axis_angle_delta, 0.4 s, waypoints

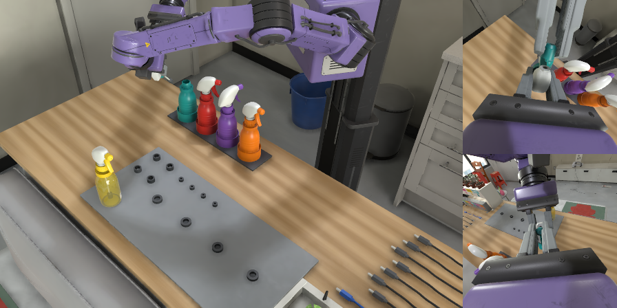R 541 60 315, 39 83 -40, 91 -43 1, 14. L 553 84 253, -30 -64 -71, -91 42 1, 29. Base. Camera 600 1220 945, -17 -72 -67, -98 22 0

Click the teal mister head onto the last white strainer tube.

right position: 0.5 0.8 -0.1; rotation: 0.69 -0.68 -0.26 1.3; gripper: 0.0
left position: 0.0 0.0 0.0; gripper: 0.0
base: 0.0 0.0 0.0
